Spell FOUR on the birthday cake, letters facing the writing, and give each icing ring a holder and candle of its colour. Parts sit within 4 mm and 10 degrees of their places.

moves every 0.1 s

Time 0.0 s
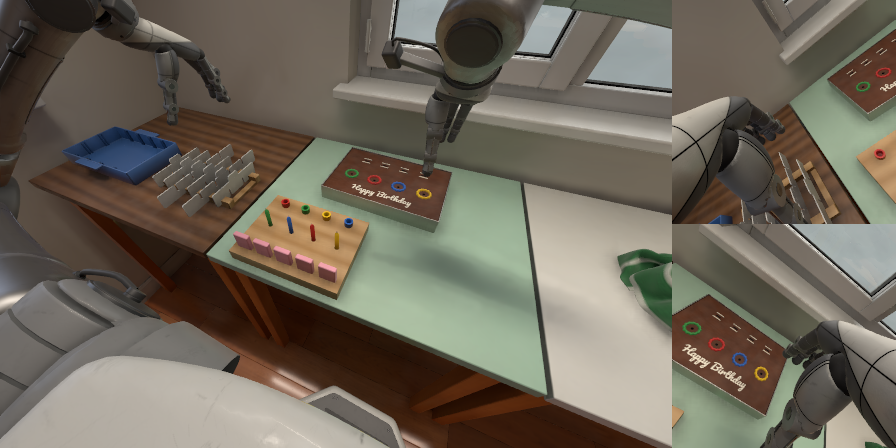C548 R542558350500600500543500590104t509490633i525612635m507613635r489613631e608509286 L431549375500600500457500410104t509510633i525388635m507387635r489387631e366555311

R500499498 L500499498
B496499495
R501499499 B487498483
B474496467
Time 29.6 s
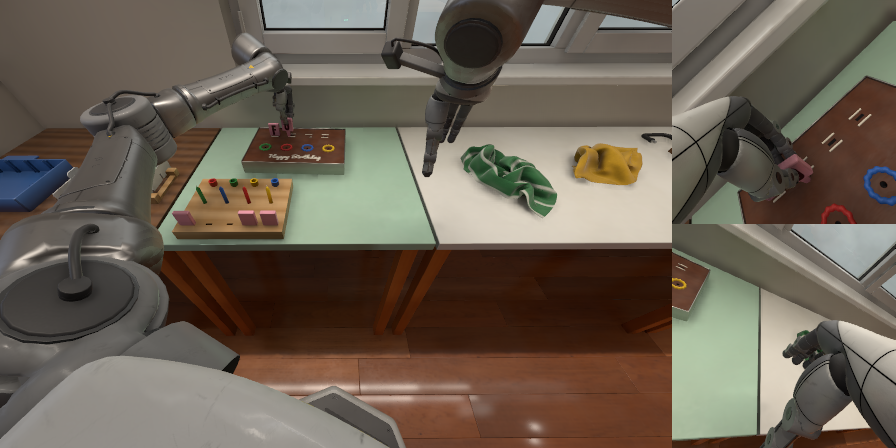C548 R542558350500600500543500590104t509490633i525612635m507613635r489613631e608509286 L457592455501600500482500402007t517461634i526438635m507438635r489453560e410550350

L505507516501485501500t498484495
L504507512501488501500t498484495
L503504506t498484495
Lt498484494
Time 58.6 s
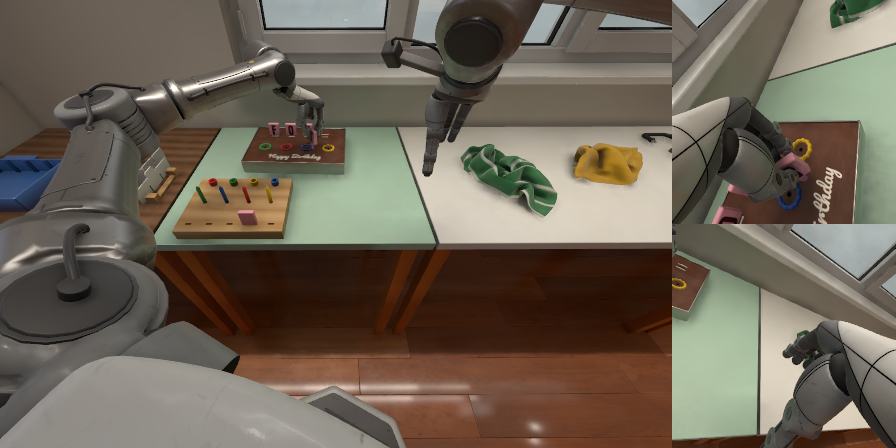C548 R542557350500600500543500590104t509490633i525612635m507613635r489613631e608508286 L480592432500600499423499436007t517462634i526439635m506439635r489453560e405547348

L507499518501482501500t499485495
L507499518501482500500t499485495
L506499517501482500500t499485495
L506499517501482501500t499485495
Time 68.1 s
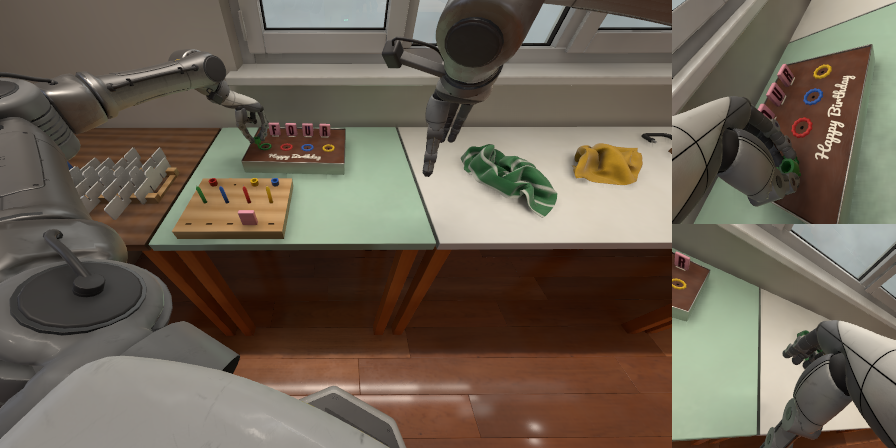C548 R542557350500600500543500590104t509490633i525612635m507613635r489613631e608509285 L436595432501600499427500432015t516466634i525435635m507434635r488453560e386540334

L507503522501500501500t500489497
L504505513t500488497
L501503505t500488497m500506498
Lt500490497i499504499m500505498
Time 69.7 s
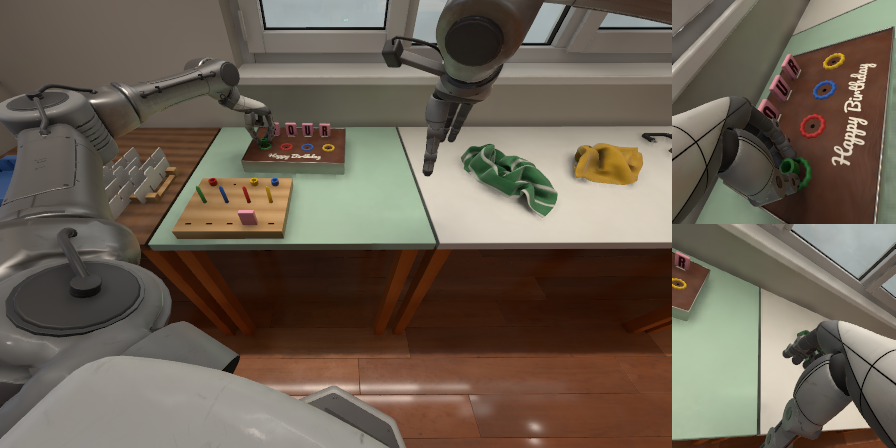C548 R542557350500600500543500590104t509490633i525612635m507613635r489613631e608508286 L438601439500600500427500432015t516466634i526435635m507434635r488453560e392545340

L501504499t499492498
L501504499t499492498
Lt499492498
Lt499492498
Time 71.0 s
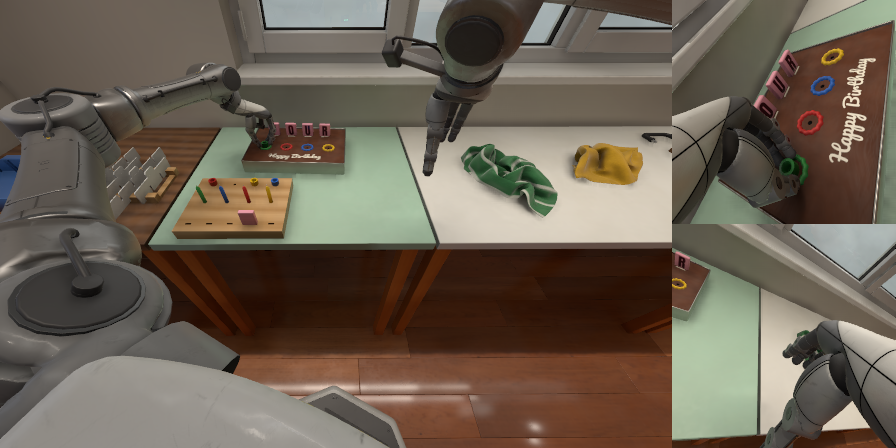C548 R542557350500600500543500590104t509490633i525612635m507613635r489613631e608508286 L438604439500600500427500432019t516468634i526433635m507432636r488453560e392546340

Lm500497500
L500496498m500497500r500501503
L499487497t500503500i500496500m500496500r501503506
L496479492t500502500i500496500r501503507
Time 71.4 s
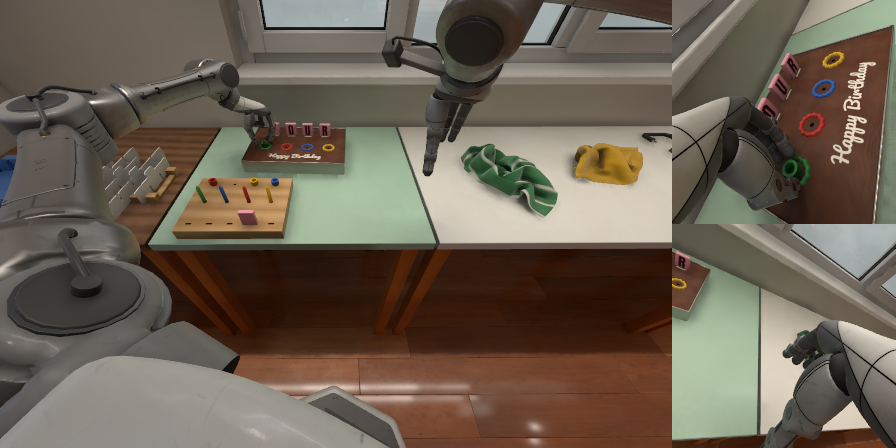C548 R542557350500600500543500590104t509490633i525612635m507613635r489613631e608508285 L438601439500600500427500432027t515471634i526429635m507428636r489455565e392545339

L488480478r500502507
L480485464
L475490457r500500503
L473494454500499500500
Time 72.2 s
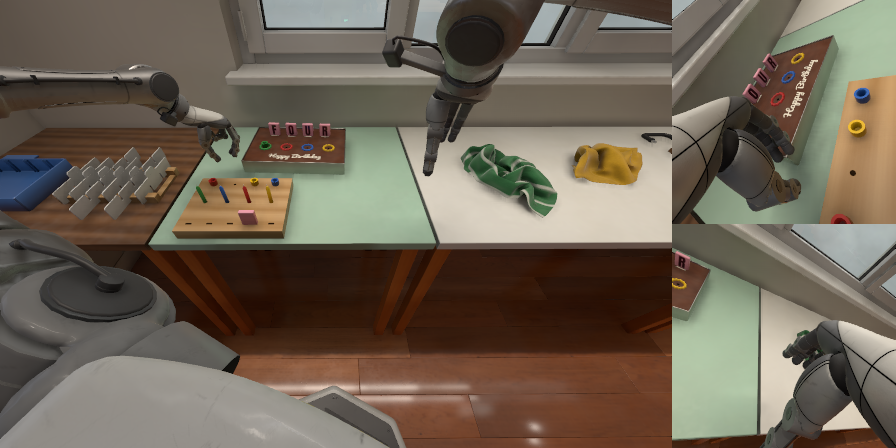C548 R542557350500600500543500590104t509490633i525612635m507613635r489613631e609509286 L417596404499600501428500430030t515472634i526427635m507427636r489456571e370522310

L478501462
L482502469499499500500
L488504478
L493505486
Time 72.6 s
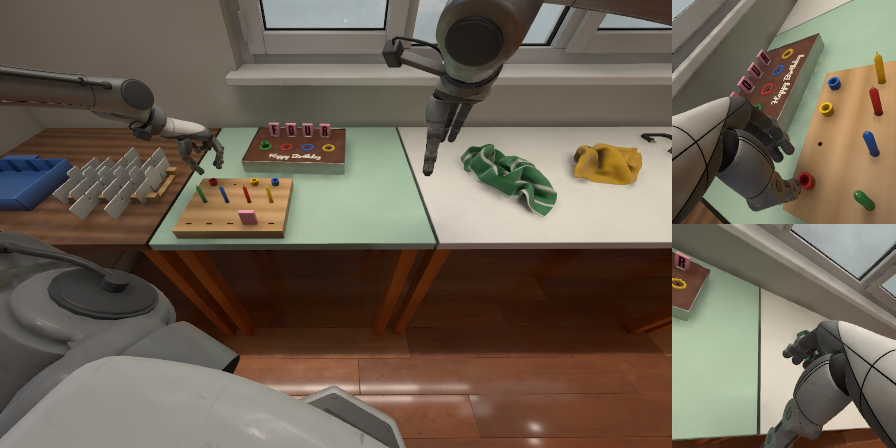C548 R542557350500600500543500590104t509490633i525612635m507613635r489613631e608509286 L410597392500600501429500429030t515472634i526427635m507427636r489456571e368512299

hold
L499500498
hold
hold
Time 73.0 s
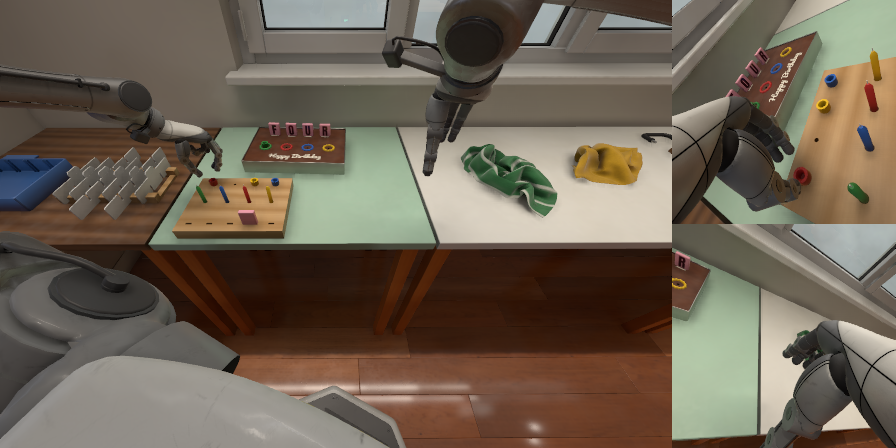C548 R542557350500600500543500590104t509490633i525612635m507613635r489613631e608509286 L409598392500600500429500429030t515472634i526427635m507427636r489456571e368511298

L501505499
L501511499
L500515499
L500515499t500499500i500501500m500502499
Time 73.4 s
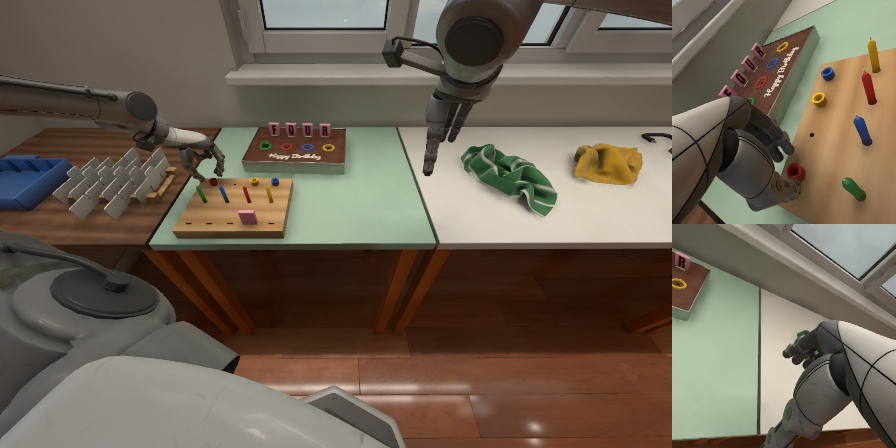C548 R542557350500600500543500590104t509490633i525612635m507613635r489613631e608509286 L409603392500600500429500429030t515472634i526427635m507427636r489456571e368513300

L501512499t501496500i500505500m500506499
L501508498t501493500i500508500m500509500
Lt502490500i500510500m500509500
Li500505500m500504500
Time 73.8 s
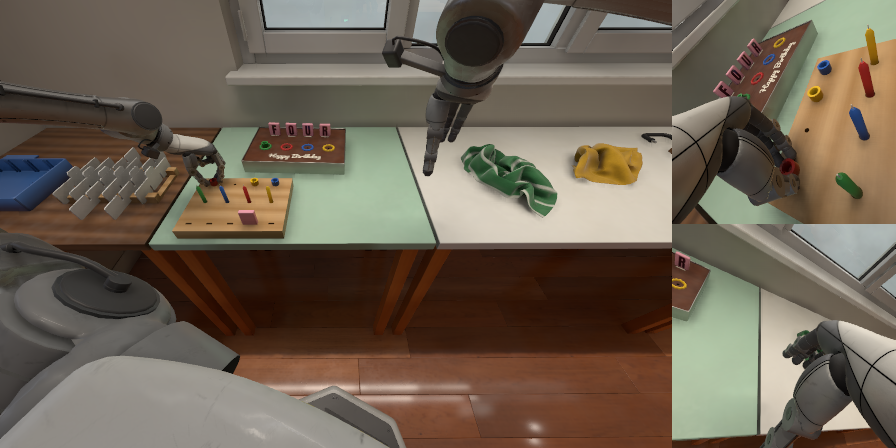C548 R542557350500600500543500590104t509490633i525612635m507613635r489613631e608509286 L410606392500600500429500429016t516467635i526435636m507434636r489456571e368514301

L500499499t500501500i500501500m500501500
Lt500496498i499502499m500503498
Lt501490497i499505498m500506497r500500497
Lt501487496i499505498m500506497
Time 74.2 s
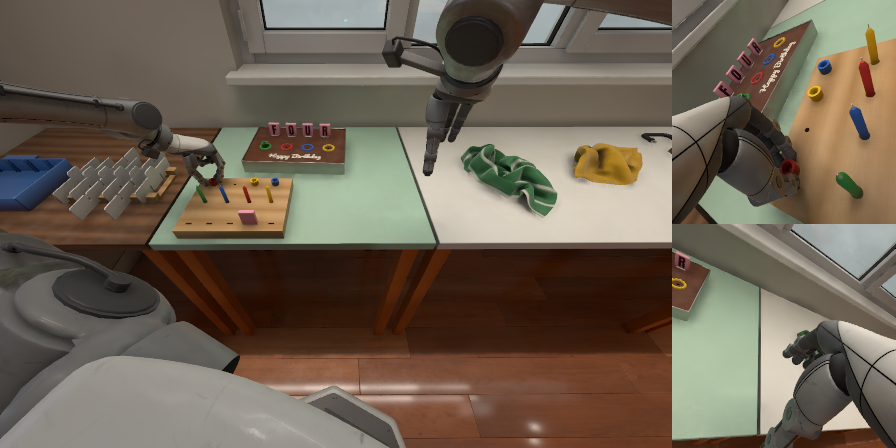C548 R542557350500600500543500590104t509490633i525612635m507613635r489613631e608509286 L410607392500600500429500429015t516467634i526435635m507435635r489456569e368515301

L500497499t501487496r500500497
L500488499t501487496i499506498m499506498r500500497
L502479501t501488497r500500497
L511476508t501488497r500500497
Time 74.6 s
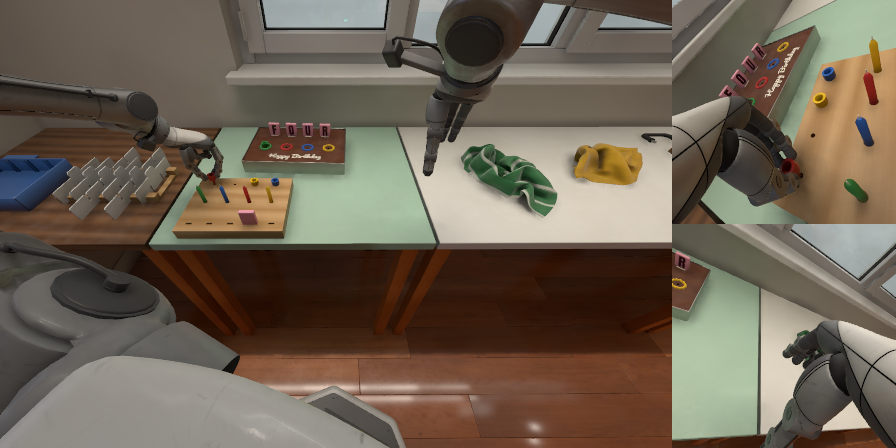C548 R542557350500600500543500590104t509490633i525612635m507613635r489613631e609509286 L410601393500600500429500429015t516466634i526435635m506435635r489456565e368513300

L521478518t501488497r500499497
L530485529t501488496r500499497
L536492536t501488496r500499497
L539496537500501500500t501488496r500499498e513535541
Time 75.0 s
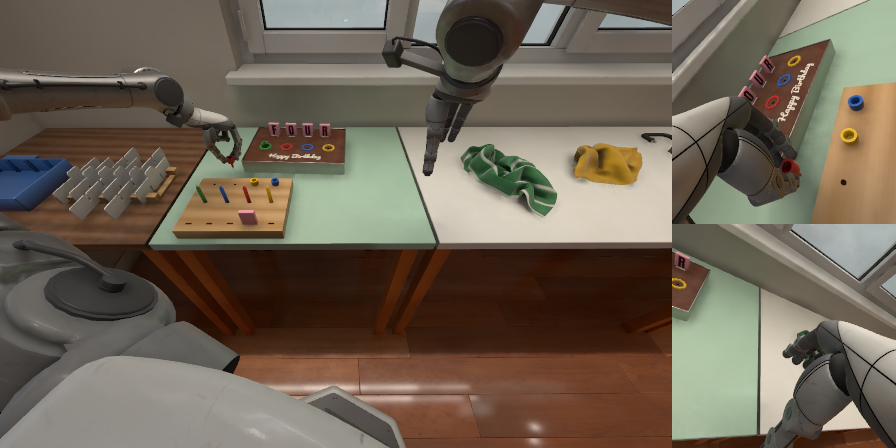C548 R542557350500600500543500590104t509490633i525612635m507613635r489613631e608509286 L424596406500600499429499429015t516466634i526435635m506435635r489455561e370523310

L540497537t501488497e519532542
L541496538501501500500t501489497r500498499
L540497537501501500500t500489497
L539497537501501500500t500488497
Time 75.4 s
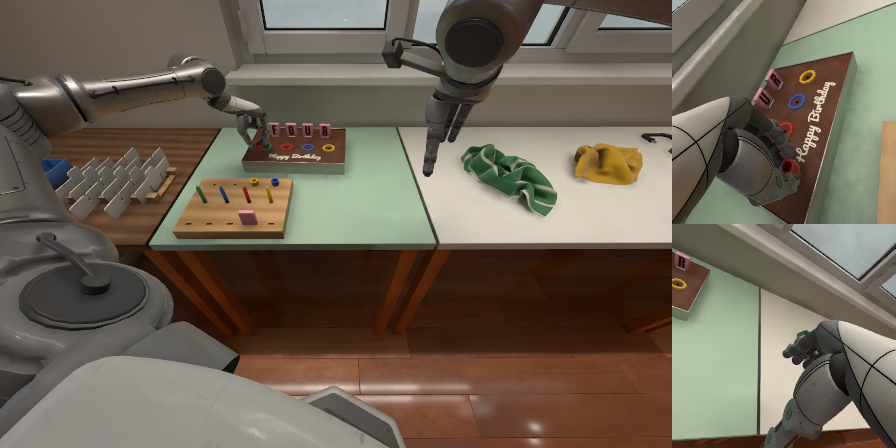C548 R542557350500600500543500590104t509490633i525612635m507613635r489613631e608509286 L441595423500600499428499431015t516466634i526435635m506435635r489453560e380536327

L537498536501501500500t500488497
L533500531t500488497
L528502525t500488496
L519504517t500488496
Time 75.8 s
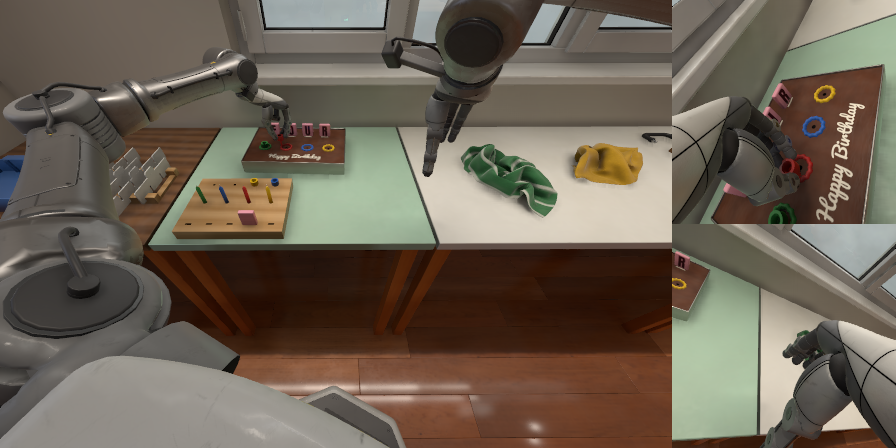C548 R542557350500600500543500590104t509490633i525612635m507613635r489613631e608508285 L454596436500600499427499431015t516466634i526435635m506435635r489453560e394544341

L512505510t500488496e517506511
L505503504t500488497e509501505
Lt500488497
L500499498t500488497
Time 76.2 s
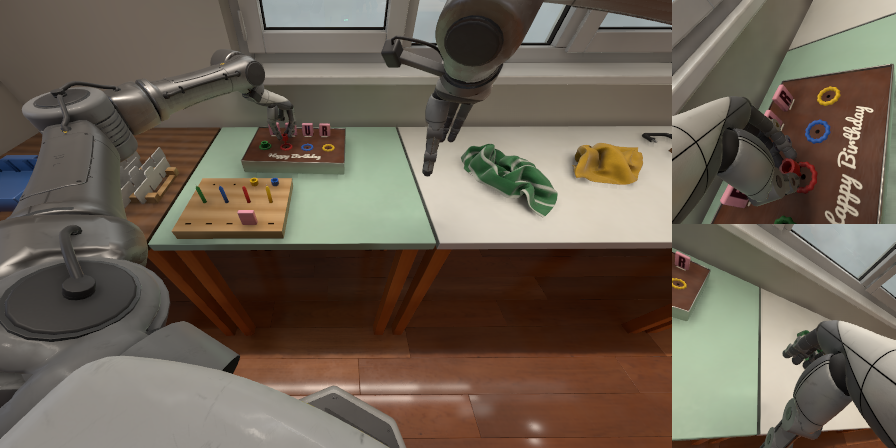C548 R542557350500600500543500590104t509490633i525612635m507613635r489613631e608508286 L456597439500600499427500431015t516466634i526435635m506435635r489453560e398545344

Lt500488496
Lt500488496
L500500499501501500500t500488496
L500502499t500488497
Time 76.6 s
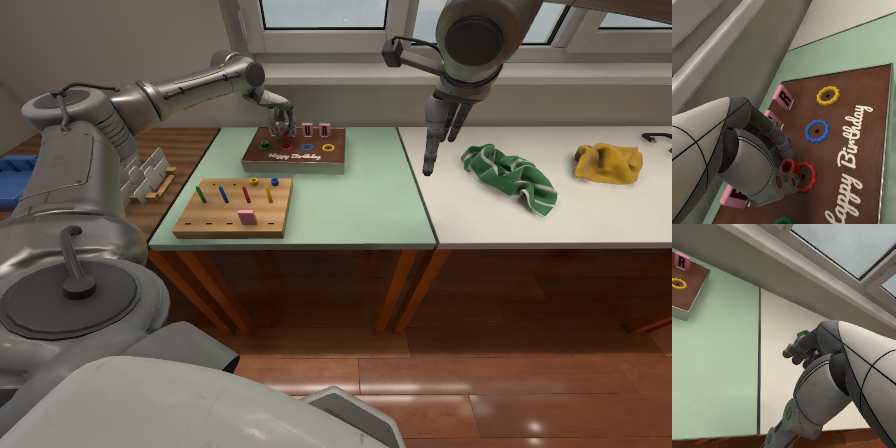C548 R542557350500600500543500590104t509490633i525612635m507613635r489613631e608508286 L456598439500600500427500432015t516466634i526435635m506435635r489453560e398545344

L500503498t500488497
L501504498t500488497
L501504498t500488497
L501504499t500488496
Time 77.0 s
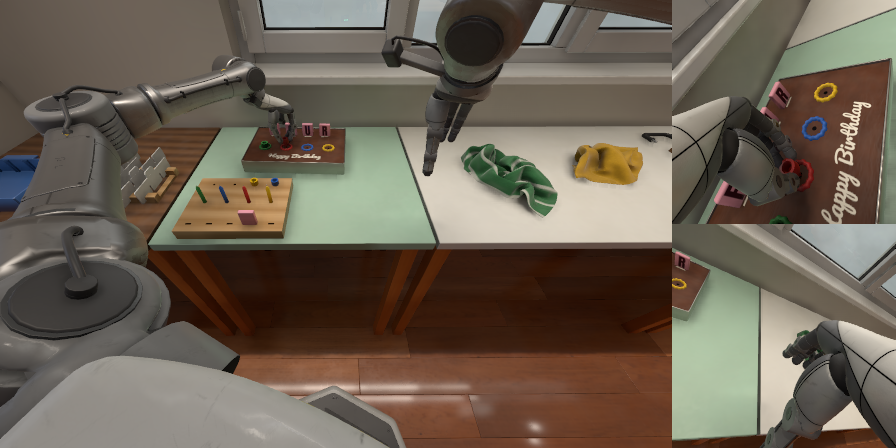C548 R542557350500600500543500590104t509490633i525612635m507613635r489613631e608508286 L456600438500600500427500432015t516466634i526435635m506435635r489453560e397546344

L500504499t500488496
L500504498t500488496
L501504498t500488497
L501504498t500489497
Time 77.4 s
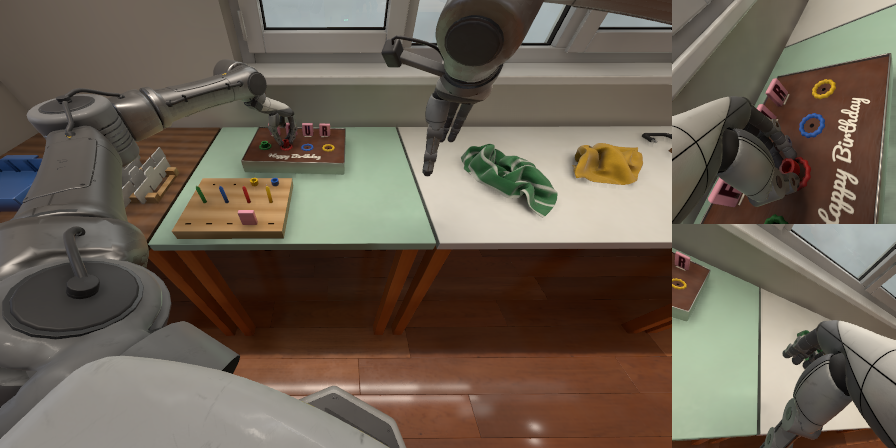C548 R542557350500600500543500590104t509490633i525612635m507613635r489613631e608508286 L456602438500600500427500432015t516466634i526435635m506435635r489453560e397547344

L500504498t500489497
L500503499t500488497
L501500499t499488497
Lt499488497
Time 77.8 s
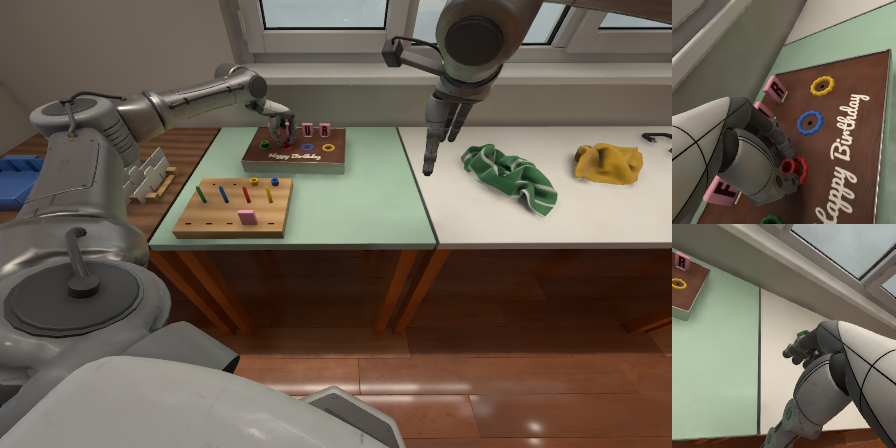C548 R542557350500600500543500590104t509490633i525612635m507613635r489613631e608508285 L456604438500600500427500432015t516466634i526435635m506435635r489453560e398548344

Lt499488496
Lt499490497i499505498m500505498
L500499498t500496499i499502499m500502499
Lt500500501i500499500m500499500
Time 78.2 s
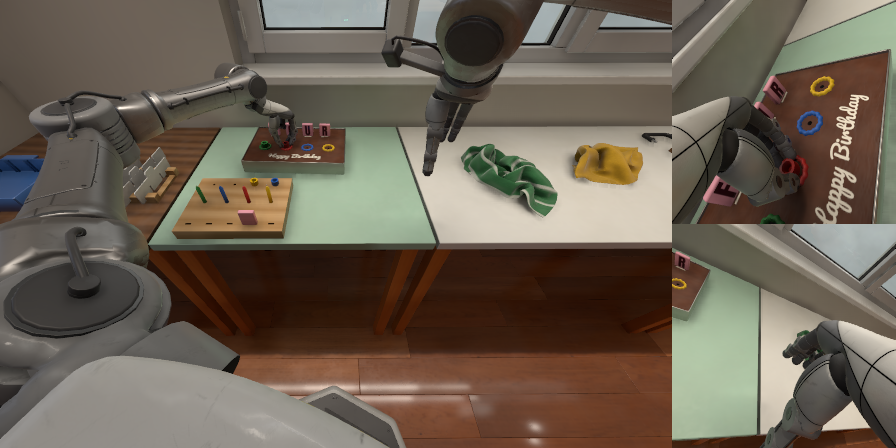C548 R542557350500600500543500590104t509490633i525612635m507613635r489613631e608508286 L456604438500600500427500432016t516467634i526435635m506435635r489453560e397548344

Lt500501500
L501499499i500499500m500499500
Lt500501499i500499500m500499500
Lt500502500i500498500m500498500
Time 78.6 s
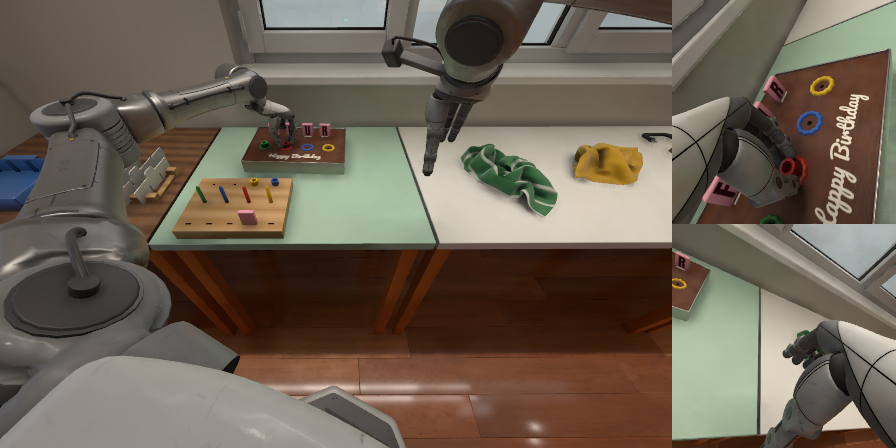C548 R542557350500600500543500590104t509490633i525612635m507613635r489613631e608508286 L456604438500600500427500432019t515468634i526433635m506433635r489453560e398548344

Lt499504500i500496500m500496500
L500497498t500502500i500497500m500497500r500501503
L500488497t499503500i500495500m500495500r500501505
L500479493r500501506
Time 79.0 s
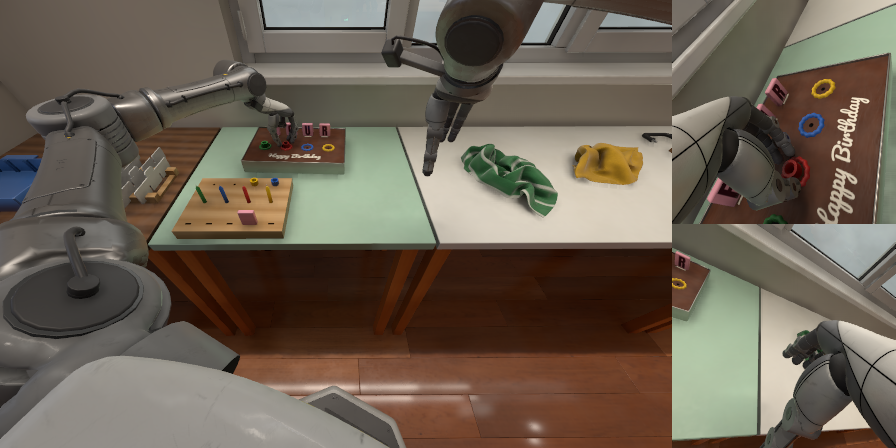C548 R542557350500600500543500590104t509490633i525612635m507613635r489613631e608508285 L456602438500600500427500432026t515471634i526429635m506429635r489454563e397547343

L500479477r500501506
L498483460r500502505
L497490448500499499500r500502504
L498495444
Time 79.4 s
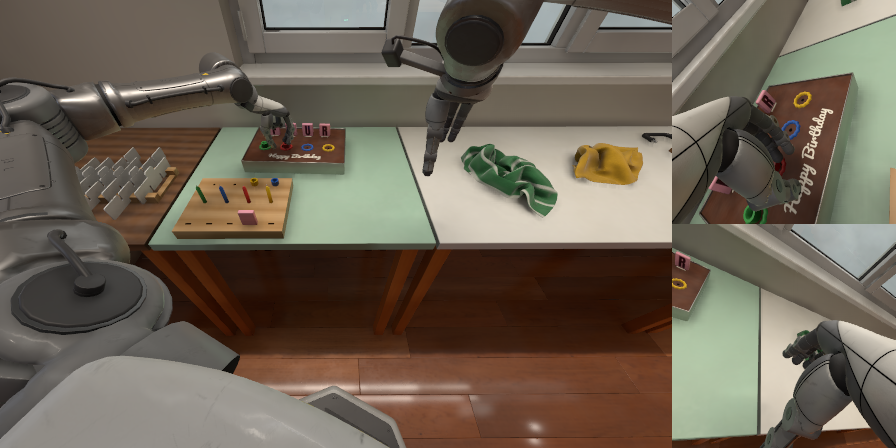C548 R542557350500600500543500590104t509490633i525612635m507613635r489613631e608508286 L455595423500600501427501431030t515473634i526426635m506427635r489456570e386540334

L498499443499499500500
L498500445499498500500
L499501451
L499502459
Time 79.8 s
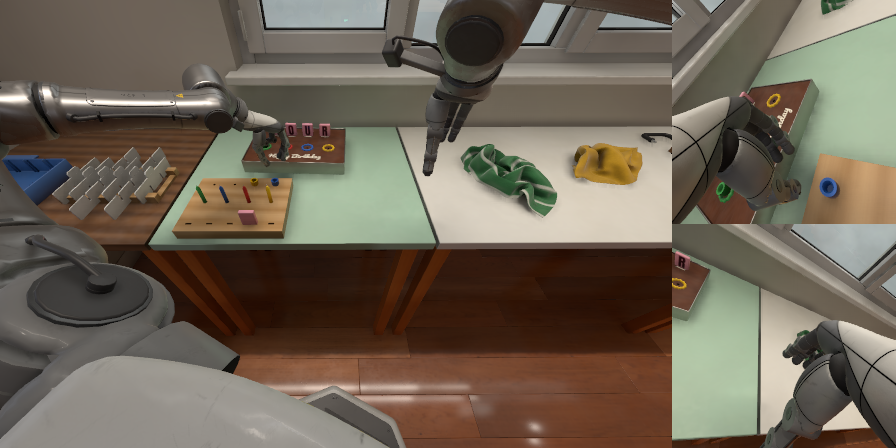C548 R542557350500600500543500590104t509490633i525612635m507613635r489613631e608509286 L455596399500600502429501430030t515473634i526426635m506427635r489457571e375531321

L499504471
L500505481
L500504490
L500501496499500500500
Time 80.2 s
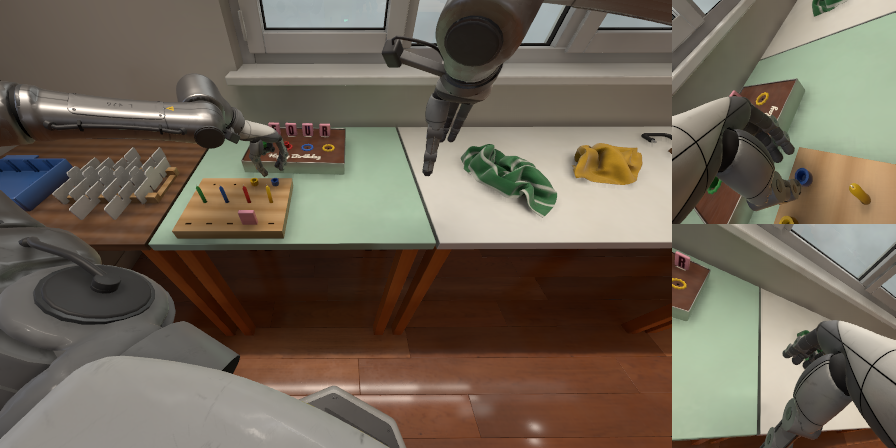C548 R542557350500600500543500590104t509490633i525612635m507613635r489613631e608509286 L454598392500600501429501430030t515473634i526426635m506427635r489457571e372528316

hold
hold
L501505499500499500500
L501512499
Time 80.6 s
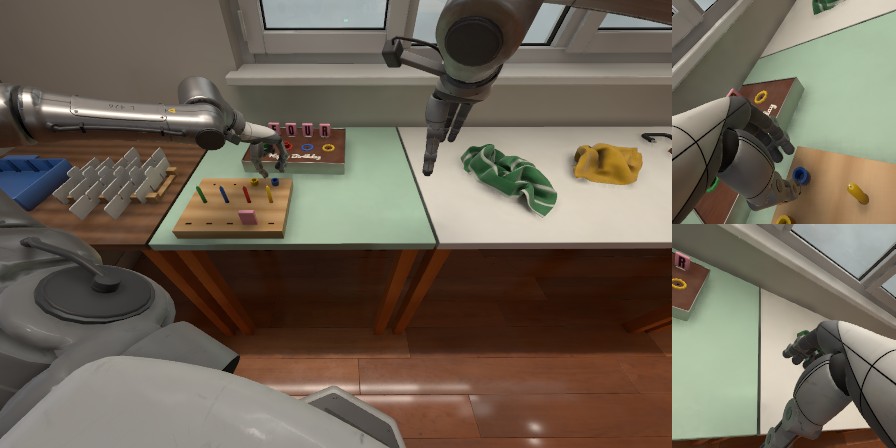C548 R542557350500600500543500590104t509490633i525612635m507613635r489613631e608509286 L454599392500600500430500429030t515473634i526426635m506427635r489457571e372528316

L501516499500499500500
L501516499t500498500i500501500m501502500
L500512498t501495500i500504500m501505500
L500508498t501492500i500508500m500508500
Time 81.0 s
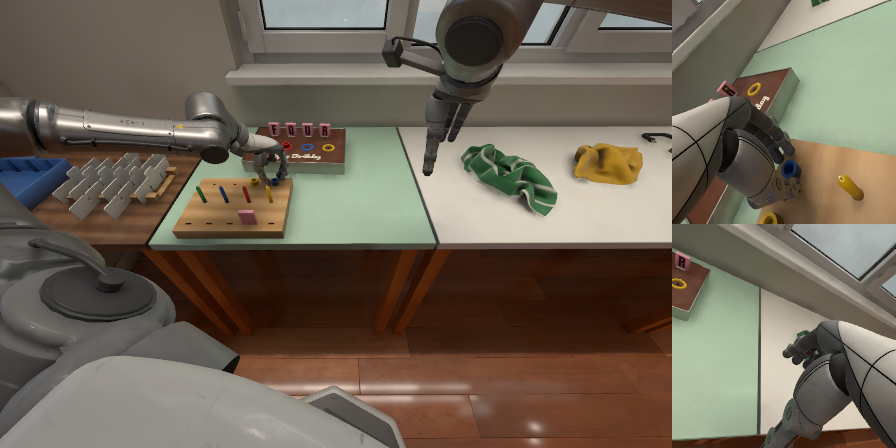C548 R542557350500600500543500590104t509490633i525612635m507613635r489613631e608508286 L454606392500600500430500429024t515469634i526429635m507430636r489457571e372532317

Lt502490500i500510500m500505500e503500504
L501500499t501496500i500505500m500506500
Lt500499500i499500500m500501500
L500500499t501494498i499501499m500503498
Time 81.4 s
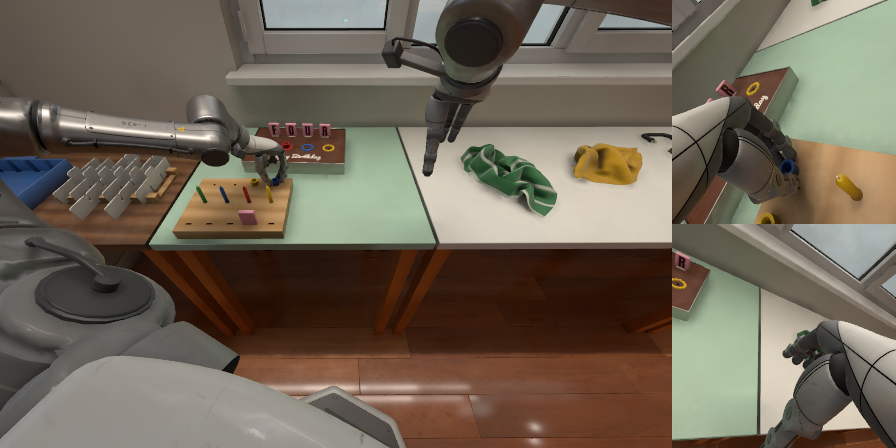C548 R542557350500600500543500590104t509490633i525612635m507613635r489613631e608509286 L455607392500600500430500429017t516467635i526434636m507434636r489457571e373531318

Lt501489496i499504498m499505497r500500497
Lt501490497
L500497499t501491497r500500497
L500489499t501491498r500500497
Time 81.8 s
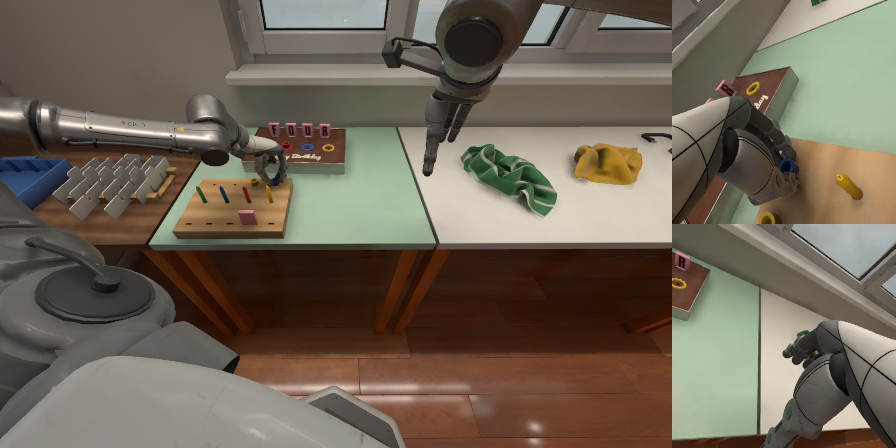C548 R542557350500600500543500590104t509490633i525612635m507613635r489613631e608509286 L454606392500600500430500429015t516466634i526435635m506434635r489456567e373531318

L501479500t501491497r500500497
L505473508t500490497r500500497
L510473519t500490497r500499497
L516482533t500490498r500499497
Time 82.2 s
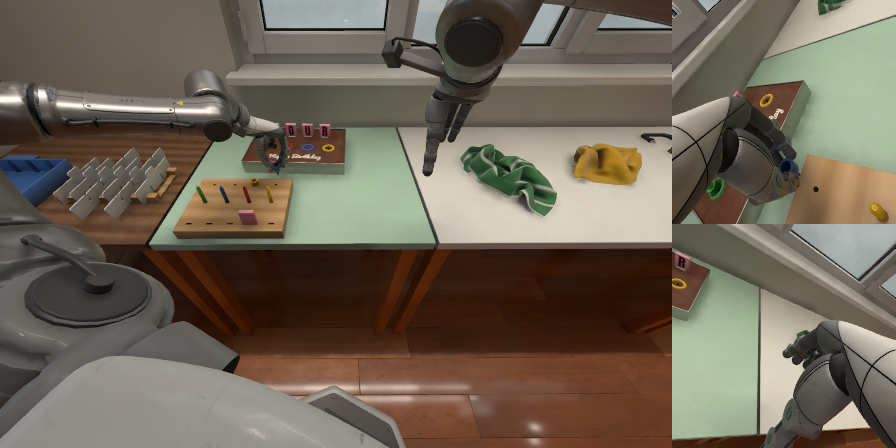C548 R542557350500600500543500590104t509490633i525612635m507613635r489613631e608509286 L457596398500600500430500429015t516465634i526435635m506434635r489456563e374530320

L520490544t500490497r500499497
L521496548500501501500t500489497i499505499r500499498
L522497547500502501500t500488497m500506498r500499499
L522498546501502500500t500488497i499506499r500498499
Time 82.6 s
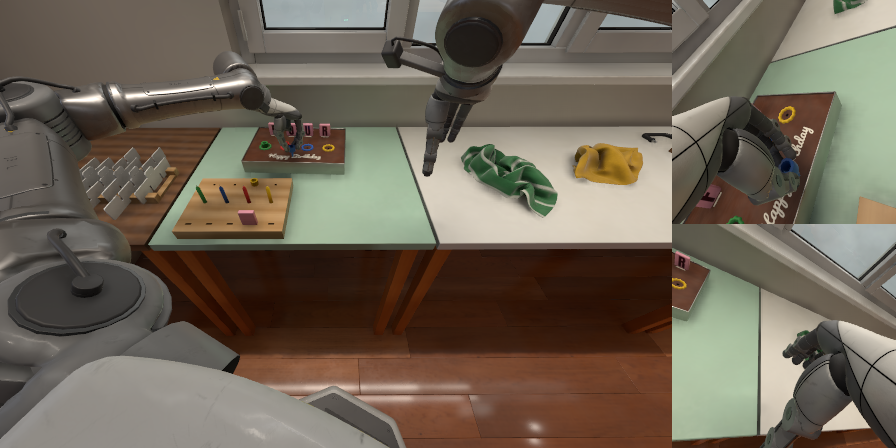C548 R542557350500600500543500590104t509490633i525612635m507613635r489613631e608508286 L465595416500600498429499430015t516465634i525435635m506434635r489455561e387540335

L521499544502502500500t500488496
L517501538t500488496i499506498m500507497
L514502532t500488496
L510505522501500501500t500488497
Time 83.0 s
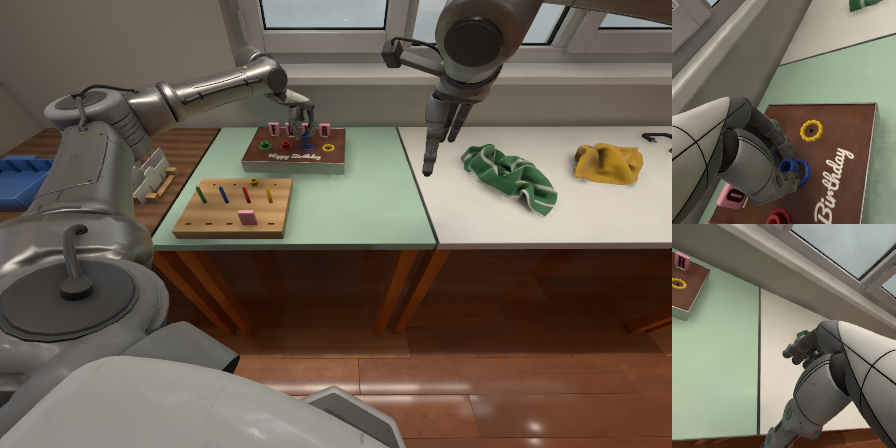C548 R542557350500600500543500590104t509490633i525612635m507613635r489613631e608508285 L473595435500600499427499432015t516465634i525435635m507434635r489453560e402547346

L506506512t500488496
L502504505t500488496
Lt500488497
L500499499t500488497
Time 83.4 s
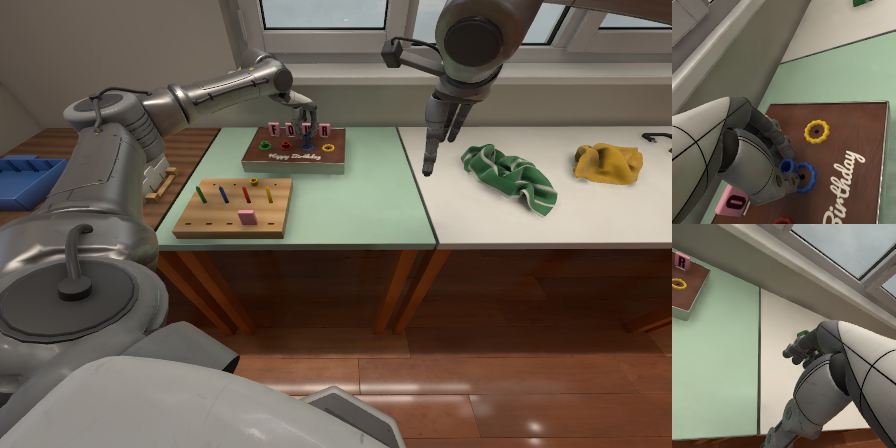C548 R542557350500600500543500590104t509490633i525612635m507613635r489613631e608508286 L474597438499600499427499432015t516465634i525435635m507434635r489453560e406548349

L501499499501500500500t500488497
Lt500488497m500506498
Lt499488496
L500501498t499488496e503499502
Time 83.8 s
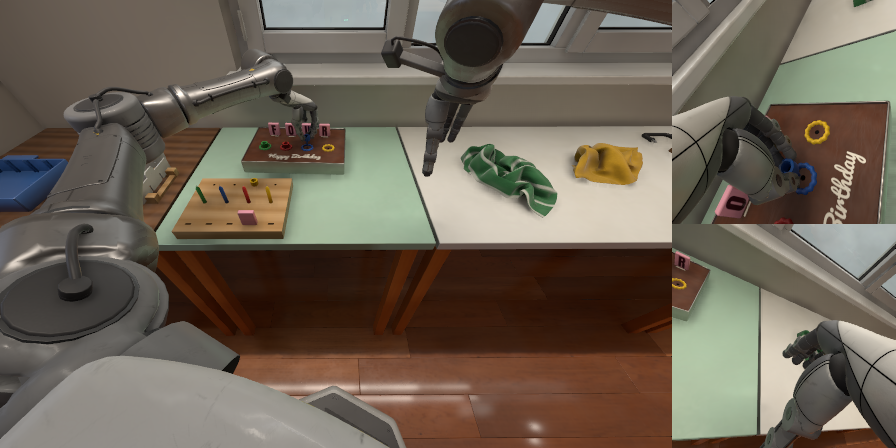C548 R542557350500600500543500590104t509490633i525612635m507613635r489613631e608508286 L474597438500600500427499432015t516465634i525435635m507434635r489453560e406548349

L500503498501500499500t499488496
L500503498t499488496
L500503498t499488496
L500504498t499488496
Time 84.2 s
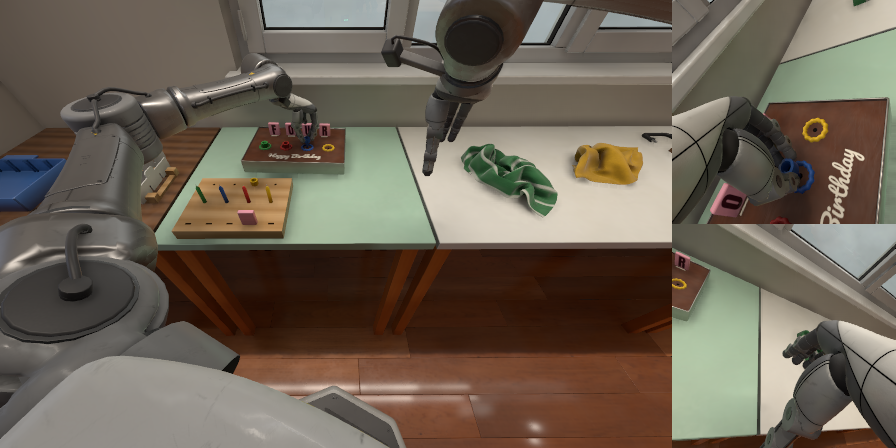C548 R542557350500600500543500590104t509490633i525612635m507613635r489613631e608508286 L474599438500600500427501432015t516465634i525435635m507434635r489453560e405548348

L501505499t499488497
L501505499t499488497
L500504498t499488497
L500504498t499488496
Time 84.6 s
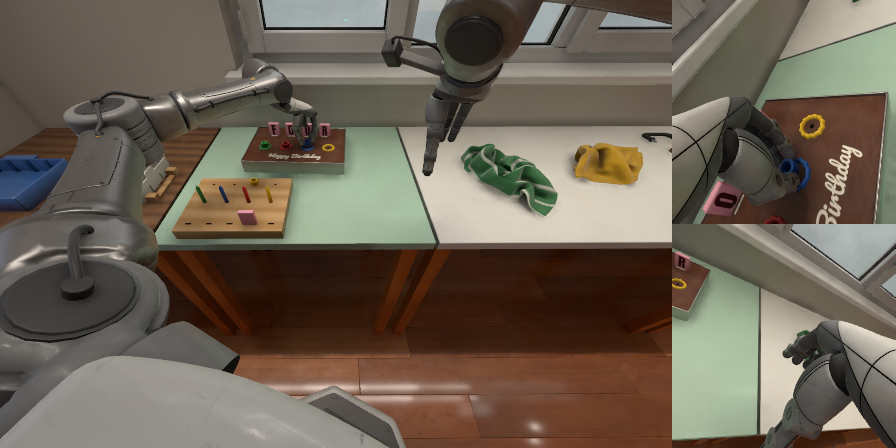C548 R542557350500600500543500590104t509490633i525612635m507613635r489613631e608508286 L474602438500600500427501432015t516465634i525435635m507434635r489453560e405550348

L501504499t499488496
L501504498t499488496
Lt499488496
Lt499488497
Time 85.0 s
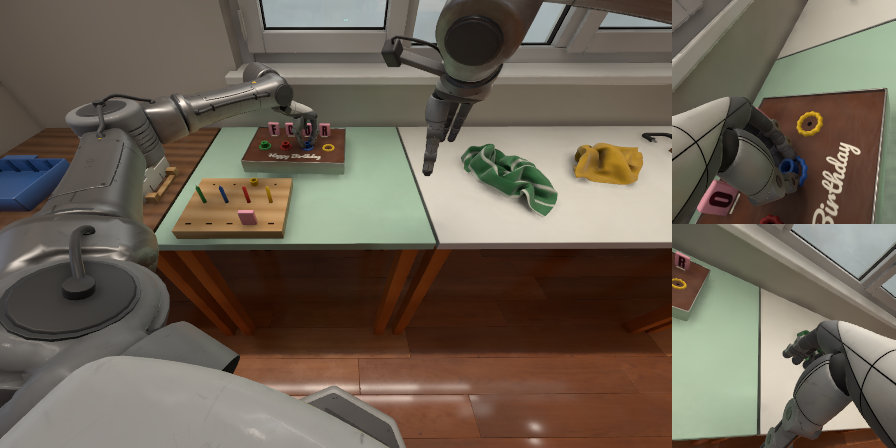C548 R542557350500600500543500590104t509490633i525612635m507613635r489613631e608508286 L474604438500600500427501432015t516465634i525435635m507434635r489453560e405551348

Lt499488497
Lt499488497i499505499
L500499499t499490497i500504499m500505498
Lt500496499i500502499m500502499
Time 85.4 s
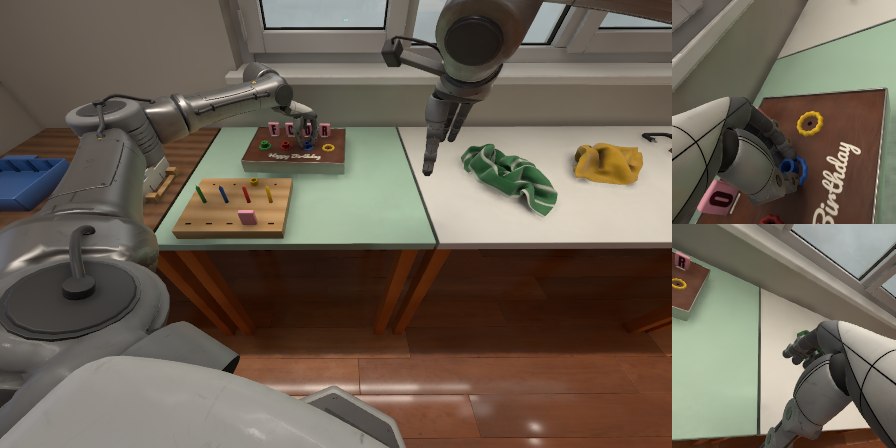C548 R542557350500600500543500590104t509490633i525612635m507613635r489613631e608508286 L474604438500600500427501432015t516465634i526435635m507434636r489453560e405551348

L501500499t500501500i500500499m500499500
Li499499500
Lt500501500m500499500
Li500499500m500499500
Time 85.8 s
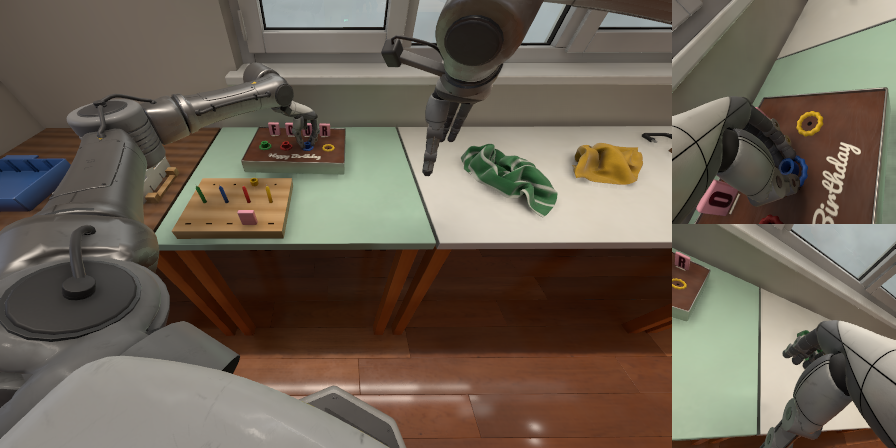C548 R542557350500600500543500590104t509490633i525612635m507613635r489613631e608508286 L474604438500600501427501432018t516467634i525434635m507433635r489453560e405551348

L500499498t500502500i500497500m500497500
Lt499504500i500496500m500495500
L500496498t500502499i500498500m500497500
L500486498t499503500i500496500m500493500r500501503
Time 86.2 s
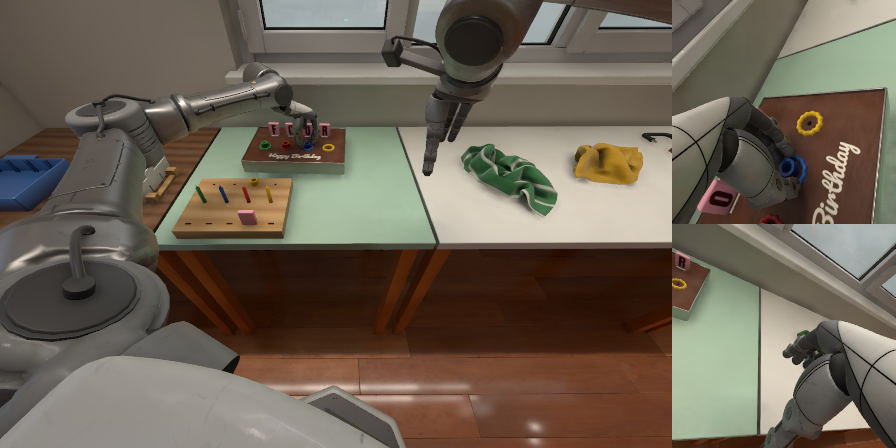C548 R542557350500600500543500590104t509490633i525612635m507613635r489613631e608508285 L474603437500600500427501432025t515470634i525430635m507429635r489453560e405551348

L496478493m500497500r500501505
L486478479i500497500r500501506
L476483467m500501500r500501506
L469490459500499500500r500501505
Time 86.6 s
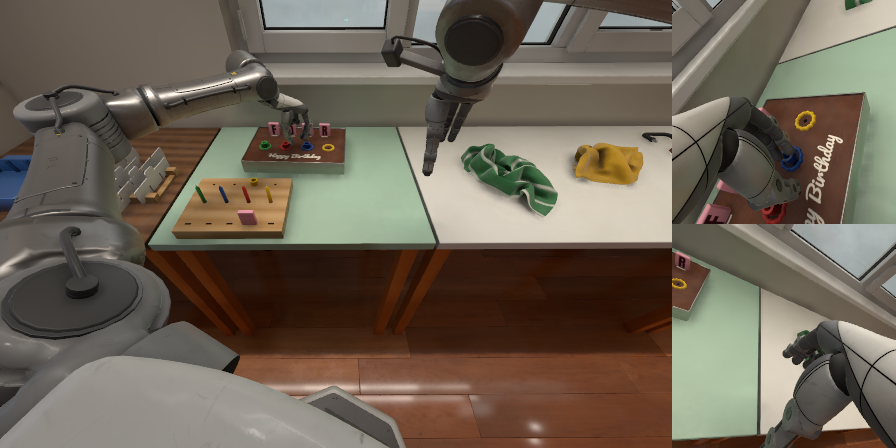C548 R542557350500600500543500590104t509490633i525612635m507613635r489613631e608508286 L467595428500600501427501431030t515472634i525427635m507426635r489455568e396545342

L467496455499499500500r500502504e461481469
L467500454499499500500e464477466
L467500455499499500500e467475463
L467501455498498500500e472475463
